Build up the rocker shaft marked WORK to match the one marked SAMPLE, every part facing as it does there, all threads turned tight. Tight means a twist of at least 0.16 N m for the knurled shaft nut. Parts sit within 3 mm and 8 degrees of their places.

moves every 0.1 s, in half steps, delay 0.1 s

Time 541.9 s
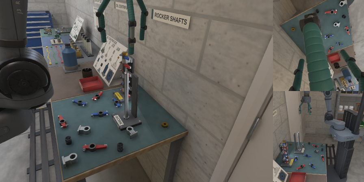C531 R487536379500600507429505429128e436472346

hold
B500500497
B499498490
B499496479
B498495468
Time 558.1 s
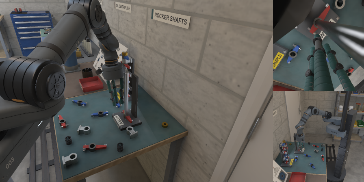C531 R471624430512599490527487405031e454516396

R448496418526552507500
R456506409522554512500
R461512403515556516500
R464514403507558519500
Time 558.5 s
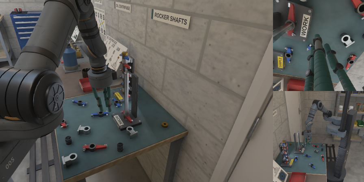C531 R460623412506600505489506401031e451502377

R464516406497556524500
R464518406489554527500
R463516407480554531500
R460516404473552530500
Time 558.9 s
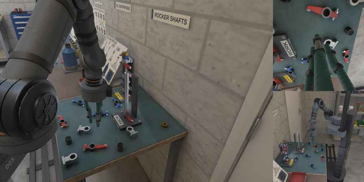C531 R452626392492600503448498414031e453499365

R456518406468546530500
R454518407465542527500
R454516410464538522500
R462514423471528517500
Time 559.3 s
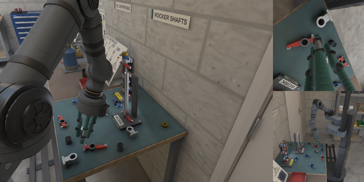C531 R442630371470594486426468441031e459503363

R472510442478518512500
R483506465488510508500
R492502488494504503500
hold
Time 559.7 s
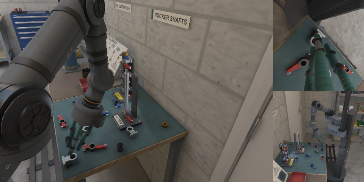C531 R437632360461589478422455456031e462508364

R500500500
hold
R500506500500500500516
R499514501
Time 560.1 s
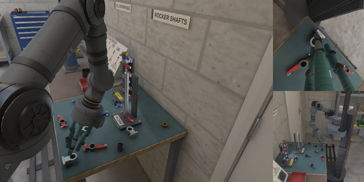C531 R437632360461589478422455456031e462508365

R499522501
R499526501
R499530501
R500534500
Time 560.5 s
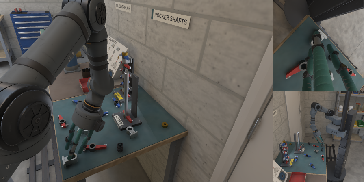C531 R436637361460589478422455456047e462512367

R501530501
R503522500
R500512500
R500504500
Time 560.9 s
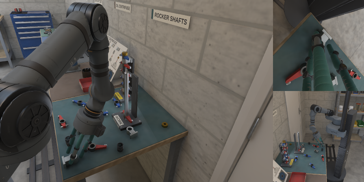C531 R437642361460589478423455456047e463518369

hold
hold
R500500500500500500482
hold
hold
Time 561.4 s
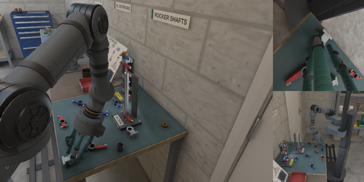C531 R437643361461589478422455456045e463518369

hold
hold
hold
R500488500500500500493
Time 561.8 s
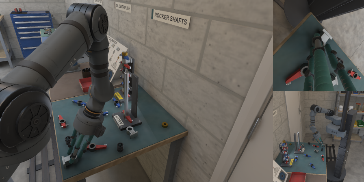C531 R437643361461589478422455456036e463518369

R500464500503498500504
R506440505511484497500e483440463
R514420515524466495500
R521412522532452491500
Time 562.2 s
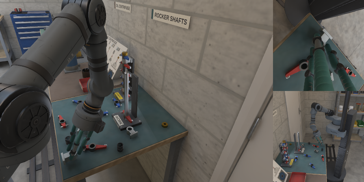C531 R437635361463591480424458450035e461511364

R528416528536444490500
R533424532535440485500
R534430534533438484500
R534432534530438481500
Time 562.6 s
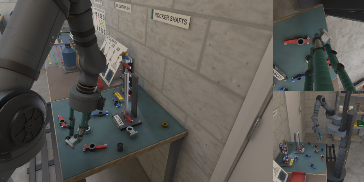C531 R443617367477597493449481416035e454492349

R533436532527438479500
R534438534524434476500
R534440534520434475500
R534442534516434474500
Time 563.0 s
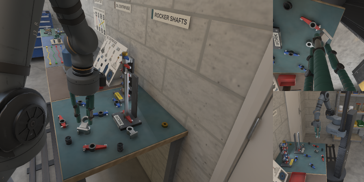C531 R451603374493600507494506400035e449481336

R536444535511434473500
R534444536508434470500
R536442538504434469500
R535444539501434469500
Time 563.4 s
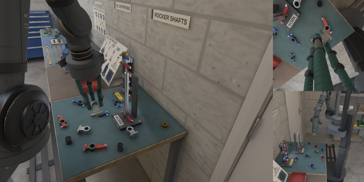C531 R458590382508598517545512411035e446476328

R536446541497436470500
R538448542493436469500
R538448545488436468500
R538450550486436468500
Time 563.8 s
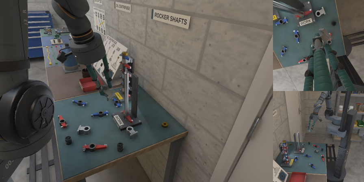C531 R466578390520596522583495445035e445474326

R540450555484436470500
R541456562481438470500
R542462570479438470500
R538472577477442471500
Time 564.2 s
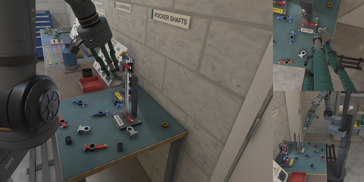C531 R475567402531593522595471491035e446474333

R534484585477446474500
R526494575482458478500
R518502557489470485500
R510502533494482492500
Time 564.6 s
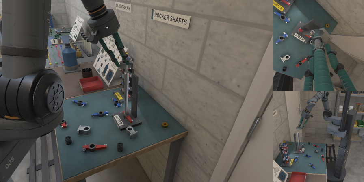C531 R483563419538590520584457533035e447478349

R505500512498492496500
R501500501
hold
hold
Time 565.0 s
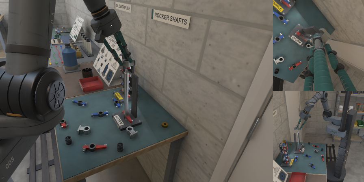C531 R484564424541589521579454541035e447479353

R499514501499502504500
R500528503499502507500
R500532503
R500530500499500501500
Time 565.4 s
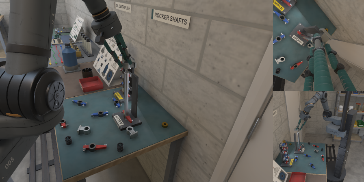C531 R484567424538590520581457541035e448480354

R499524499
R499518499
R500512500
R500510500
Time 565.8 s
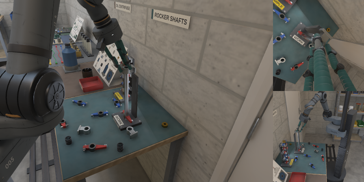C531 R484572424538591519581458541035e448482356

R500506500
hold
hold
R500512500
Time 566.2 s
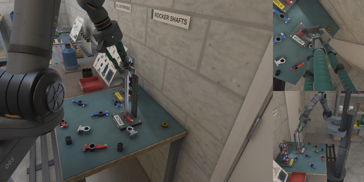C531 R484574424538591519581458541035e448482357

R500526500
R500538500
R500546500
R500560500
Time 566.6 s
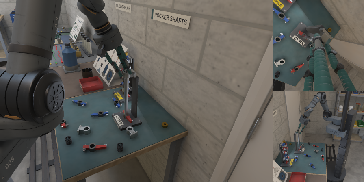C531 R484579424538591519581458541035e449484358

R500572500
R500590500
R500604500
R500612500
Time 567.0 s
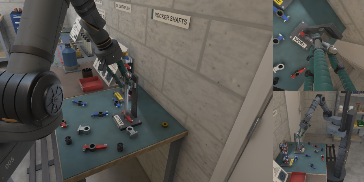C531 R484595424538591519581458541036e450490365

R500608500
R500600500503500500500
R500590500
R500570500
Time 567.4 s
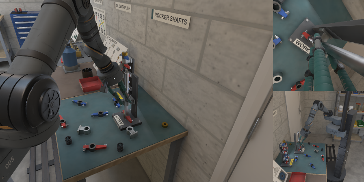C531 R484619424538591519581458541036e451506373

R500550500
R500530500500500500500
R500516500
R500506500
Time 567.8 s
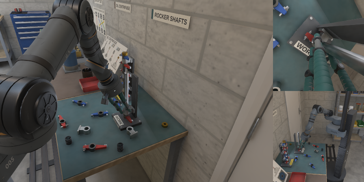C531 R484631424538590520581457540035e451516375

hold
hold
R500502500500500500510
hold
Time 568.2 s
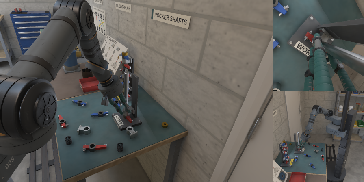C531 R484632424538591520581457540035e452517375

hold
hold
hold
hold
R493490496
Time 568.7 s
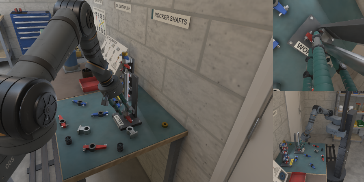C531 R484632424538591520581457540046e452517376

R478472488
R464458483503510506500
R454450483511526518500
R453458487516542528500
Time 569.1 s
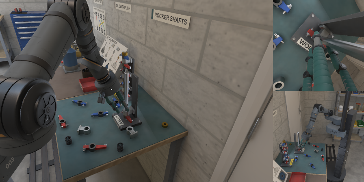C531 R480626422537591520583458537046e449512373

R455472497517552535500
R455484508516558539500e511476494
R457490515515562540500
R457494518512564540500
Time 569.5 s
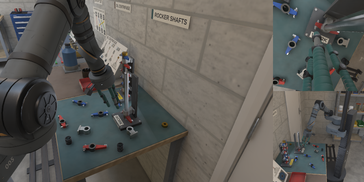C531 R469619421522595521597477500046e449503369

R460498520509564541500
R463502520508564539500
R466504520503564538500
R466504520502564537500
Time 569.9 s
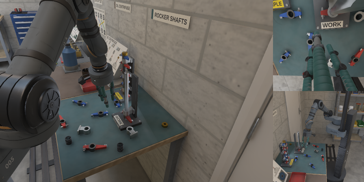C531 R461619425504597522588507453046e452502371

R467504522499564537500
R470504521496564534500
R470506521492564533500
R469506523490566532500
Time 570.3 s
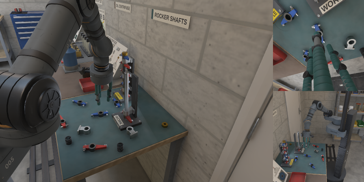C531 R454620429489597523551525417046e454505373

R469506523487566532500
R470508521484566529500
R473508521483568525500
R471508520481566524500
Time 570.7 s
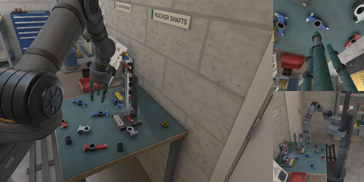C531 R447621434478595522498522402046e455508379

R470508521480566522500
R471508523480566519500
R471510523478568518500
R471510523475568515500
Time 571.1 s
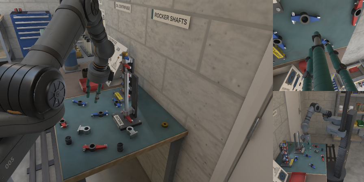C531 R441623439473594520448503415046e453510386

R470510524474568514500e479510535
R470510527476568511500
R470510524475568510500
R469512526475568510500
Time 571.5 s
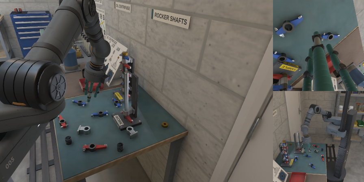C531 R434625445472594517413482453046e449511394

R466512529475570507500
R465514530476568505500
R463512532479564502500
R467510527482554502500
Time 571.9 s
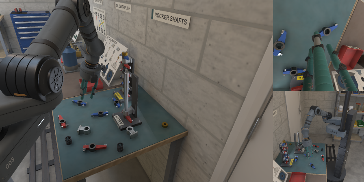C531 R427628451473596513404472506046e442513403

R476508521486538501500
R486506512493524499500
hold
R500500500500502500500
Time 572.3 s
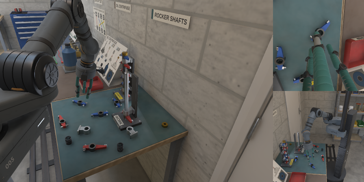C531 R421630455476597510411474538046e436515408

hold
hold
R500536500500500500490
R501568496
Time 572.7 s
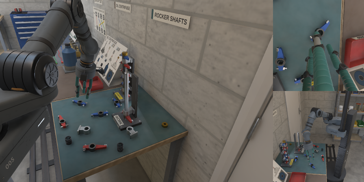C531 R421630455476597510411474539046e435515409

R501566496
R501548499
R500530500
R500516500
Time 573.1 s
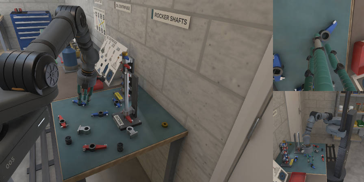C531 R422643455476597510412474539036e436524412

R500506500
R500502500
hold
hold
R500502500500500500465
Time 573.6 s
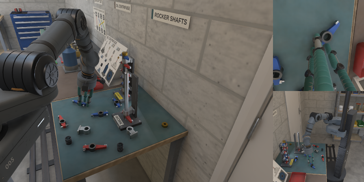C531 R421645455476597510411474539035e436526412

hold
hold
hold
hold
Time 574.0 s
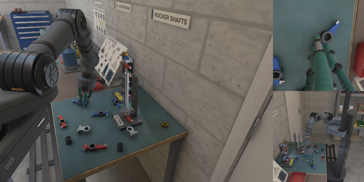C531 R421645455476597510411474539024e436526412

hold
hold
hold
R500486500
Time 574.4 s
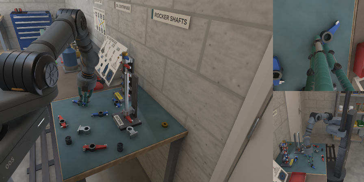C531 R421645455476597510411474539023e436526412

R500464500503496500500
R507434501508484494500
R518408498514466488500
R528396496517452481500
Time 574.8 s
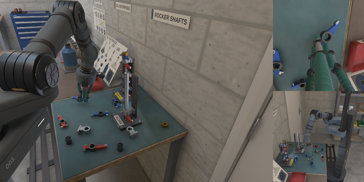C531 R423635455479597513408476530023e436519410

R534400493519446476500
R539406492517440475500
R542410492516436474500
R546416491511436473500
